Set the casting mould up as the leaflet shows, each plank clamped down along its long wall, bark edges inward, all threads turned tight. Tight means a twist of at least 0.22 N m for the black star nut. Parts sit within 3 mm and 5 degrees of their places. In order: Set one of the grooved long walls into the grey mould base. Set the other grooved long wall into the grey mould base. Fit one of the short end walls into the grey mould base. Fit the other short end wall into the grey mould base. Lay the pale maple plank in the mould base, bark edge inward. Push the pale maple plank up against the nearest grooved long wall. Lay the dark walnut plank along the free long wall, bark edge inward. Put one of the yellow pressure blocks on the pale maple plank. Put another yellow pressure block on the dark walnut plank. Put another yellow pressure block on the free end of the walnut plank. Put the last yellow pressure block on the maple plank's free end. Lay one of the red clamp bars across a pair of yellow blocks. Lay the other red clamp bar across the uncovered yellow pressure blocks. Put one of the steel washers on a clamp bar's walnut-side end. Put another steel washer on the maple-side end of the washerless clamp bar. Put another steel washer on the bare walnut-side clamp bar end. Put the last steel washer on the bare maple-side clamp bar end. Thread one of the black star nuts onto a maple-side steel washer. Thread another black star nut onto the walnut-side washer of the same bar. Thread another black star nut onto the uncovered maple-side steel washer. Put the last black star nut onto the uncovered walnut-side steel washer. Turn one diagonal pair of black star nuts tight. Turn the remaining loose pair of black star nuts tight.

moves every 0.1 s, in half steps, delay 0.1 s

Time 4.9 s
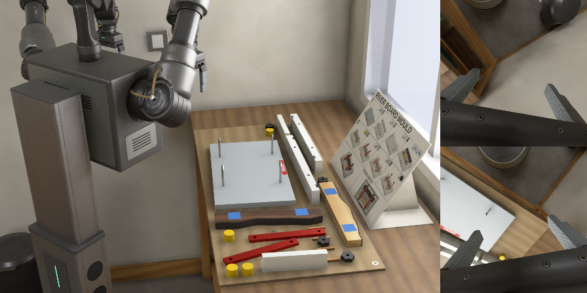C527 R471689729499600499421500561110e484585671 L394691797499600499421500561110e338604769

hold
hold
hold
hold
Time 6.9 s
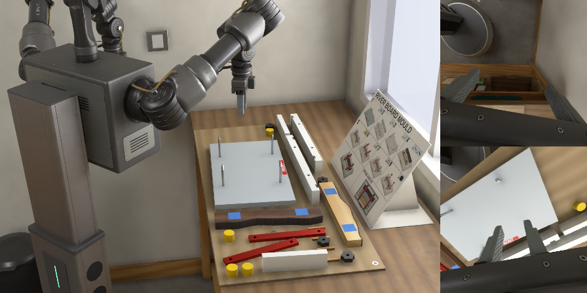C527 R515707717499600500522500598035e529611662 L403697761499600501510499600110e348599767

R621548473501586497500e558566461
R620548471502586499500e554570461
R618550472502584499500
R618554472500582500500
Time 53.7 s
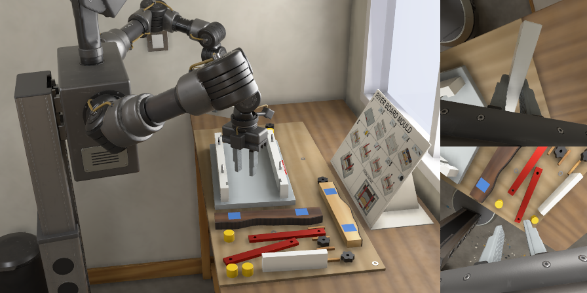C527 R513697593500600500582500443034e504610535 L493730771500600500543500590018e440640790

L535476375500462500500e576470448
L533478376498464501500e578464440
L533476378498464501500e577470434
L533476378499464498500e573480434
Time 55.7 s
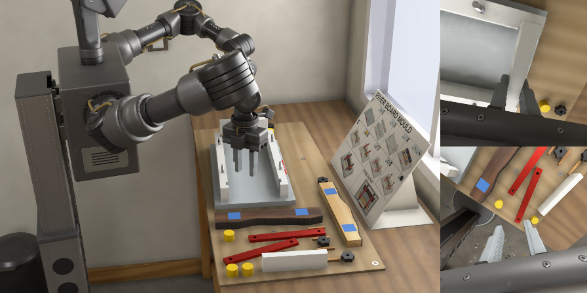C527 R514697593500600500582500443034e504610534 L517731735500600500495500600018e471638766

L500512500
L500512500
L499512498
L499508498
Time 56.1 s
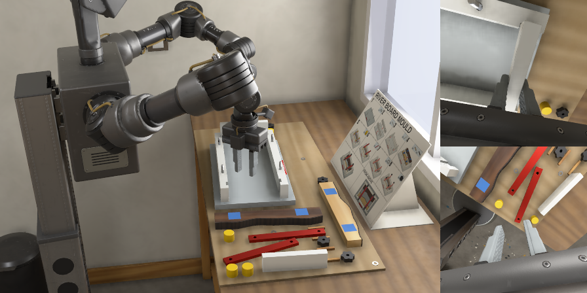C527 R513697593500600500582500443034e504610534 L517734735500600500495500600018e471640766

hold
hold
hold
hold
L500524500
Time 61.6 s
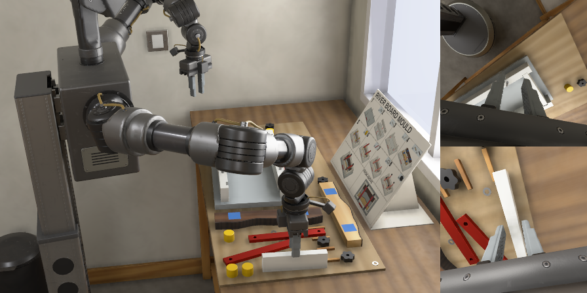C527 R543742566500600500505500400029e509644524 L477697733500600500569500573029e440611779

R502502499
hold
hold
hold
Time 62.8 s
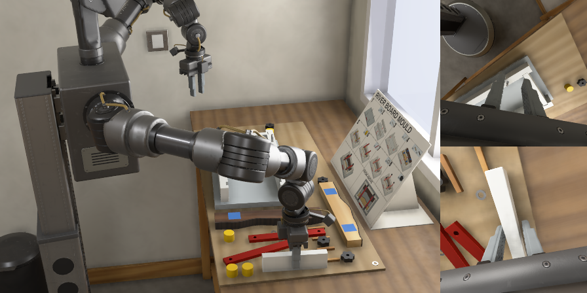C527 R544751566500600500505500400029e511649525 L477697733500600500569500572029e440611779

hold
R502500499500500500471
hold
hold
hold
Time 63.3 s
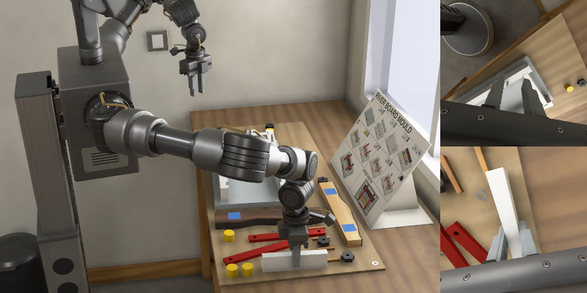C527 R544751566500600500505500400019e511649525 L477697733500600500569500573029e440611779

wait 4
R499472505
R496446516
R491438552
R482450592498500501500e532468558
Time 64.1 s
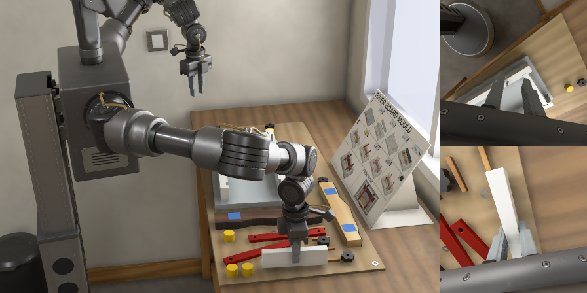C527 R544748567500600500505500400019e510647525 L477697733500600500569500573029e440611779

R480460619e543470581
R481466625e543476588
R481470625e538478589
R479470622
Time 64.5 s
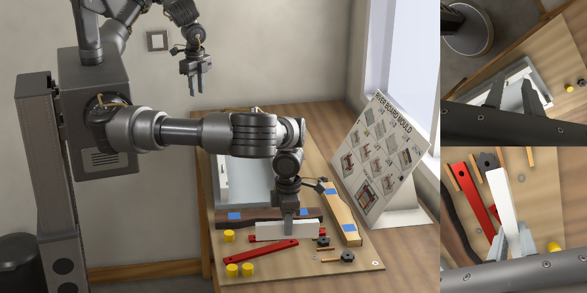C527 R541739584500600499505499400019e517641538 L477697733500600500569500573029e440611779

R478470620
R477470623
R478472624
R480472623
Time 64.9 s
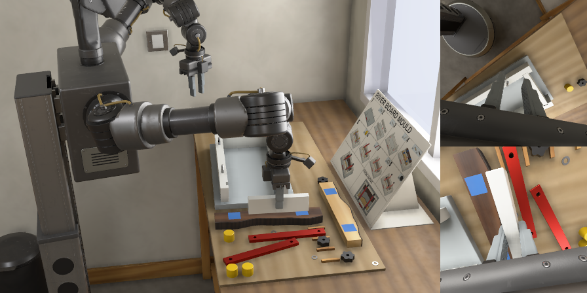C527 R536732611500600500505500400019e524638558 L477697733500600500569500572029e440611779

R480470623e507478610
R479470622
R478470620
R478472615e485476609
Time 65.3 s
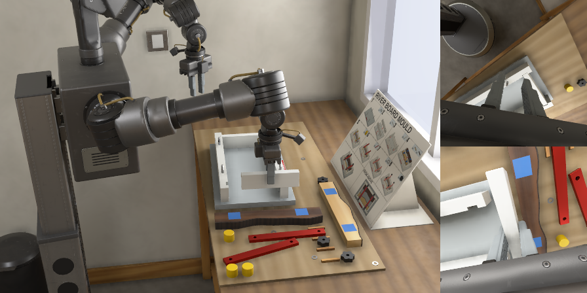C527 R532727636500600500505500400019e525634580 L477697733500600500569500572029e440611779

R482476599e480470596
R488482574e480474572
R493490539
R496494514502498499500
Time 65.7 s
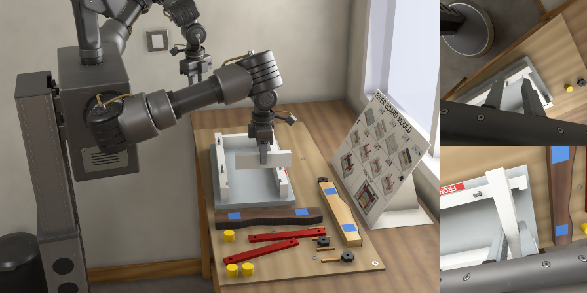C527 R529723654500600499505499400019e522630599 L477697733500600500569500572029e440611779

hold
R501498497
L500500500
R490508492
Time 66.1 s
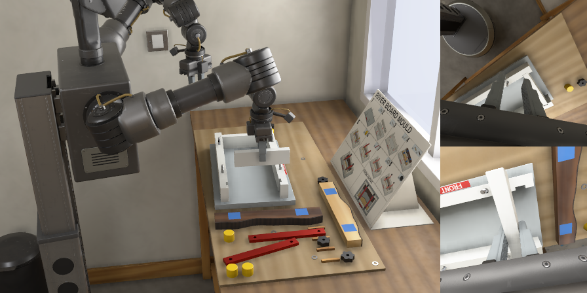C527 R528722657500600500506500400019e522629601 L477697733500600500569500572029e440611779

R476522475
R467536464
R467542464
R475540473
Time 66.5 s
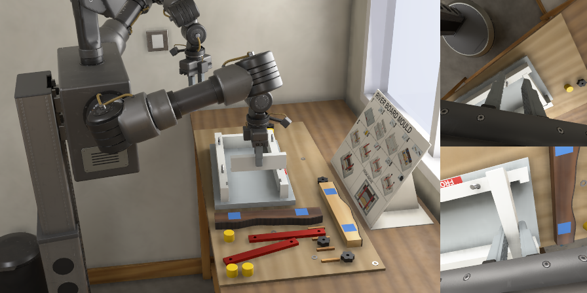C527 R525726654501600500506500400019e523632597 L477697733500600500569500573029e440611779

R487530487498502501500
R496520498
R499512503
R500510500
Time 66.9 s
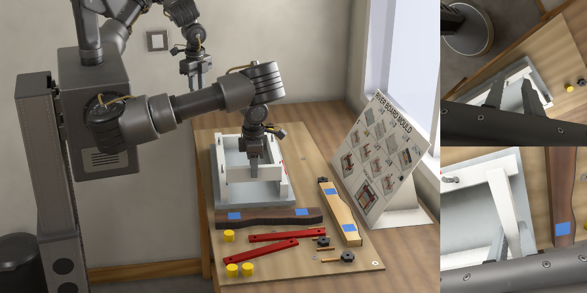C527 R521732650500600499505499400019e524636595 L477697733500600500569500573029e440611779

R499512498
R499510498
R500506500
hold
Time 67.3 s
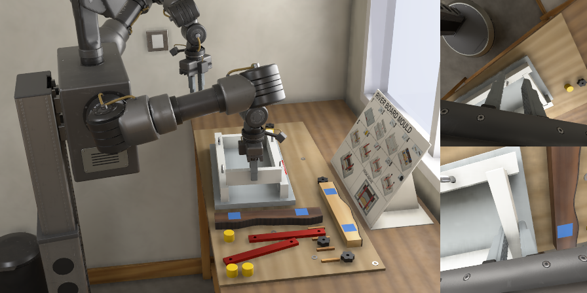C527 R521735650500600499505499400019e525638596 L477697733500600500569500573029e440611779

hold
hold
R499524498
R499548498
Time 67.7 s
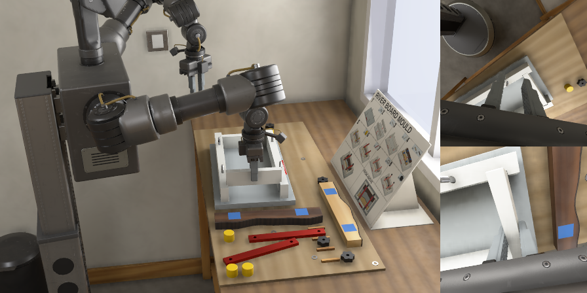C527 R521735650500600499505499400019e525638596 L477697733500600500569500573029e440611779

R499558498
R502546499
R502528499
R499510498
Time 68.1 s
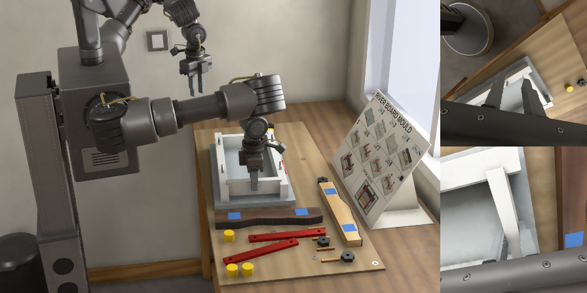C527 R521743650500600499505499400019e525646597 L477697733500600500569500573029e440611779

hold
hold
hold
R500500500500500500510
hold
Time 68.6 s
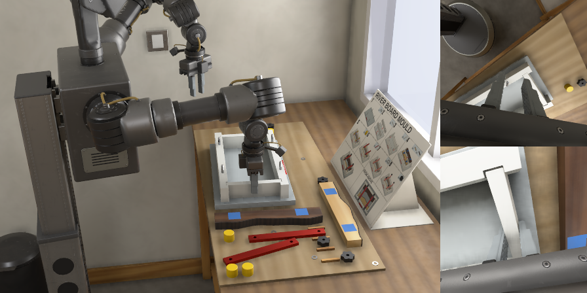C527 R521746650500600500505500400019e526647597 L477697733500600500569500573029e440611779

hold
hold
hold
hold
R500474500e497472499
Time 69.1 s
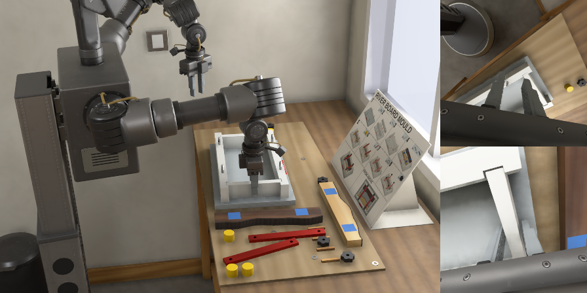C527 R521746650500600500505500400029e526647597 L477697733500600500569500572029e440611779

R500448500e496454493
R500434500
R499440498
R499462498
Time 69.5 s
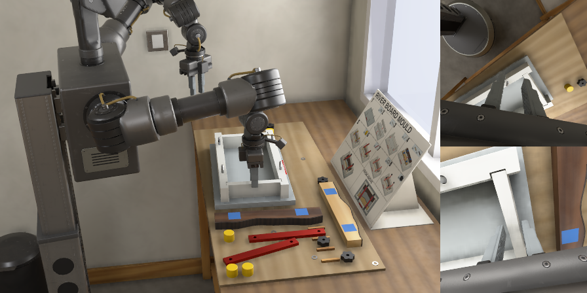C527 R521738650500600500505500400029e525640596 L477697733500600500569500572029e440611779

hold
R500500500
hold
hold
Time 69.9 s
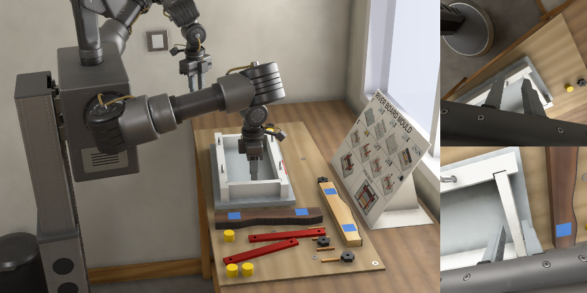C527 R521733650500600500505500400029e524637595 L477697733500600500569500573029e440611779

B500500505
B500500519
L498500501 B500500537
B500500550
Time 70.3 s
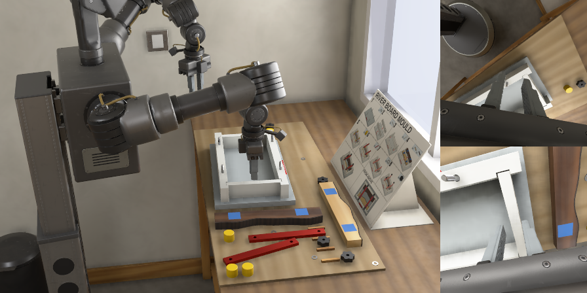C527 R521733652500600500507500400029e525637598 L475697734500600500567500574029e437611780

R497498506 B500500550
B500500540
B500500521
hold
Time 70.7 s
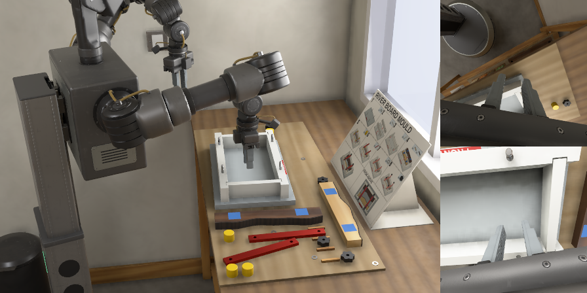C527 R517733670500600499521499402029e529637616 L461697745500600499557500582029e417611784

R505502492
hold
R500500500
L498500504
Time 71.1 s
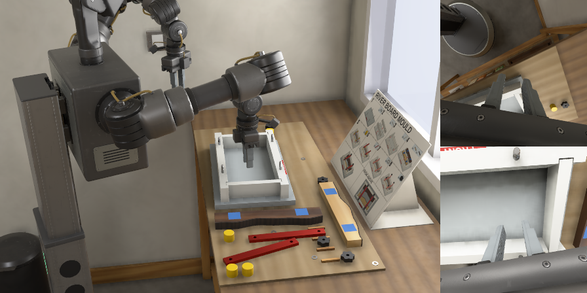C527 R518733670500600500521500402029e530637617 L460697744500600500556500583029e415611784

hold
hold
R501500497
hold
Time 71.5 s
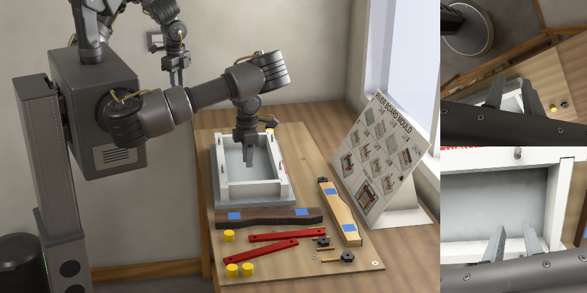C527 R518733670500600500522500402029e530637617 L460697745500600500556500583029e415611784

hold
R520492483500516500539
R543484463500532500500
R570476438502550499500
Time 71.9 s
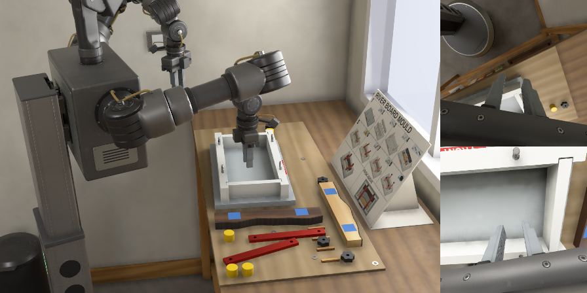C527 R519733669500600500519500402029e530637616 L460697745500600500556500583029e415611784

R585474424502560499500
R593478417500568500500
R594484419500570500500
R592492420500570500500e507500426
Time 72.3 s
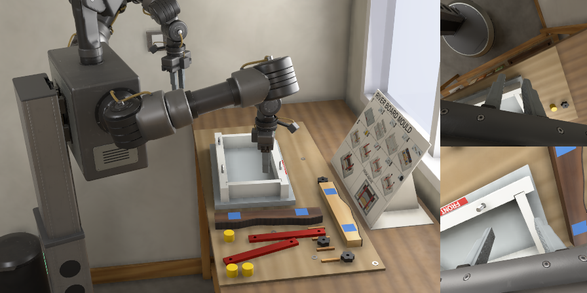C527 R534728656500600500480500402068e534635599 L460697744500600500556500583029e415611784

R595498421500570500500
R596502418500570500500
R596504418500568500500
R595504416500568500500
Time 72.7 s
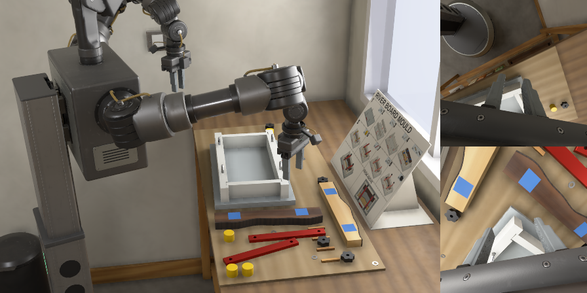C527 R553727640500600500437500422068e535637585 L460697745500600500556500583029e415611784

R594502419497570499500
R594500419499570498500
R590500424499566498500
R575502435500556500500
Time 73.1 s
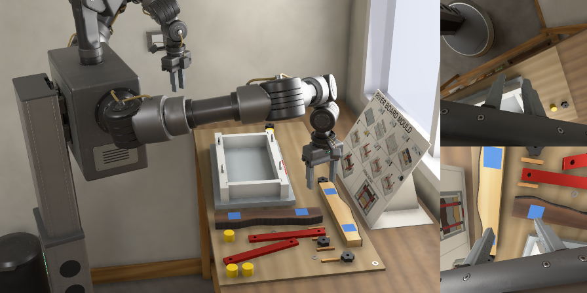C527 R571728624500600500409500460068e535640578 L460697745500600500556500583029e415611784

R556502453500540500500
R531500475499522498500
R513498490
R502498499499502498500
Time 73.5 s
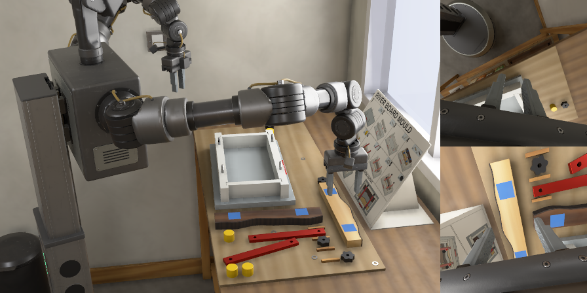C527 R583728613499600500401499489068e536643579 L460697745500600500556500583029e415611784

hold
hold
hold
R502520515
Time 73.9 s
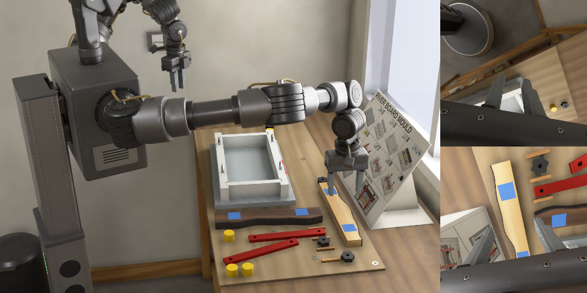C527 R584728613500600500401500490068e536643579 L460697745500600500556500583029e415611784

R503540533
R503564552e506538557
R505576560e503548568
R506582550500500500500e499554566
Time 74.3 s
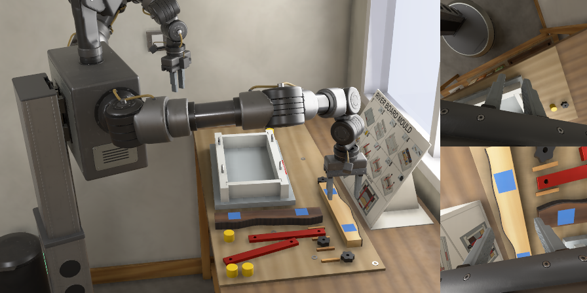C527 R584737620500600500401500490068e537647585 L460697745500600500556500583029e416611784

R504582535
R503562517
R500546504
R500524500
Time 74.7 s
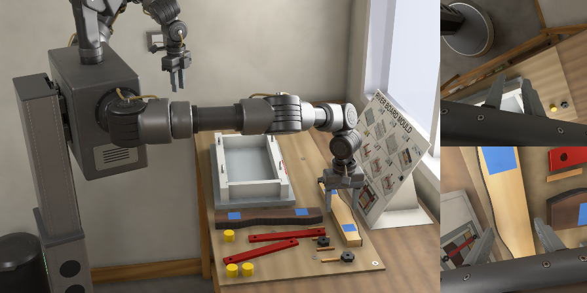C527 R585751626500600500401500490068e536658596 L460697745500600500556500583029e415611784

hold
hold
hold
hold
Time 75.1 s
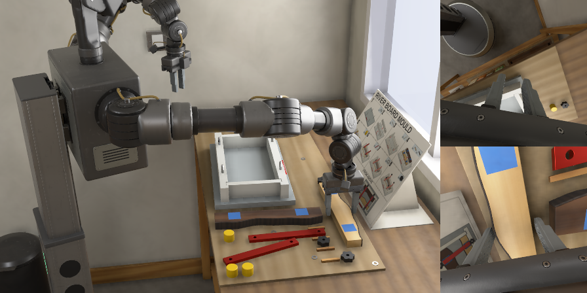C527 R585753626500600500401500490068e536660596 L460697745500600500556500583029e416611784

R501498497500500500460
R501500497500500500460
R500500500500500500460
R500500500500500500490
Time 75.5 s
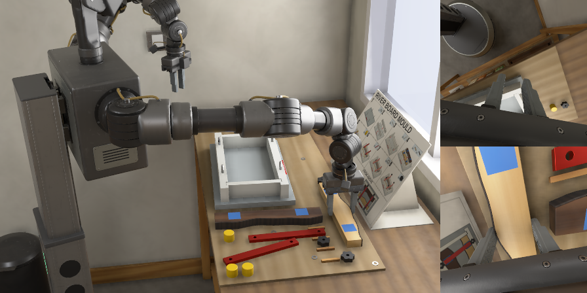C527 R585753626500600500401500490057e536660596 L460697745500600500556500583029e415611784

R500500500500500500490
R500500500500500500490
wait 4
R500468500
R497434502500498500500
R489400516500484500500
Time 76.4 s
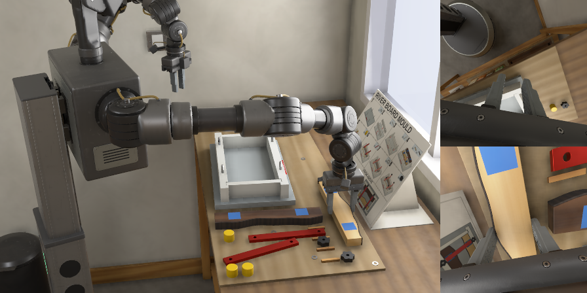C527 R585750626500600500401500490057e536659596 L460697745500600500556500583029e415611784

R470392532500464500500
R453398558500436500500
R436416577500414500500
R427436592500400500500e486434536
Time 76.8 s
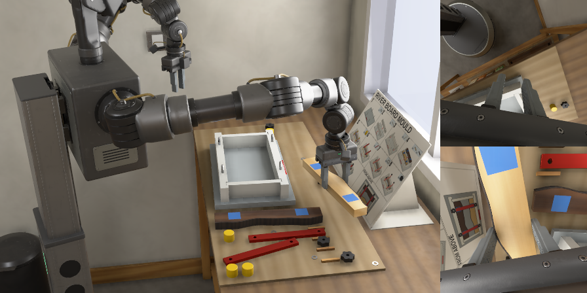C527 R579731634501600500408500460057e536645593 L460697745500600500556500583029e416611784

R421450598501392502500e484442547
R418472597499390503500e481454558
R416488601500386500500e480466568
R416502601500384500500e476476577
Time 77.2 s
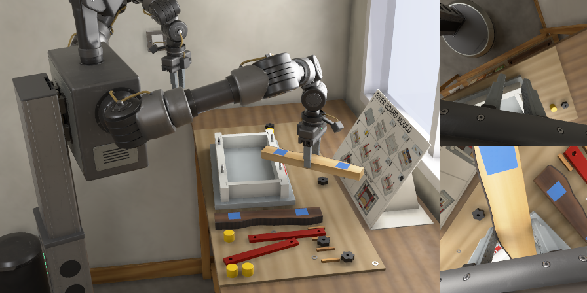C527 R563723653500600500459500409057e533634602 L460697745500600500556500583029e415611784

R413506605500382500500e472482582
R413504605500382500500e466482588
R415500604500384500500e458478590
R417496603500386500500
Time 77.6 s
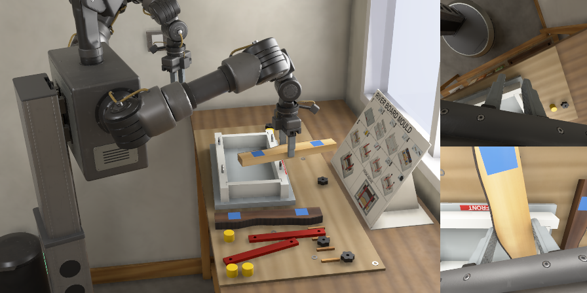C527 R547724673500600500538500407057e527629617 L460697745500600500556500583029e415611784

R415494604501384502500
R417494603500384500500
R419496599502388499500e445504584
R431494585502406499500e455514566
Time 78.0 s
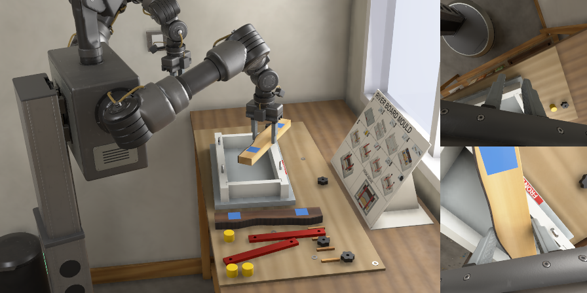C527 R530723694500600499593500462057e517626636 L460697745500600500556500583029e415611784

R448496561501430502500e467518550
R473496532500460500500e481512527
R488498514500482500500e494510510
hold
